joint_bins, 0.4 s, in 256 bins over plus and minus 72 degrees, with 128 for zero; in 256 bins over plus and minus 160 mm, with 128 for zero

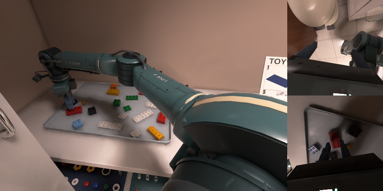R joints 90 21 -90 47 -90 91 -32, 623 -211 836, -1 0 -100, 85 -53 0, 31. L joints -46 14 -2 125 1 -80 -161, 133 283 528, 0 13 -99, 13 -98 -13, 110. Torso joints 264. Base. Head -50 36. Camera 86 -67 1208, 52 -62 -58, -77 -64 0

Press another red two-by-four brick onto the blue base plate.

125 128 127 129 127 125 129 71 128 128 128 128 128 128 128 255 128 128 128 128 128 128
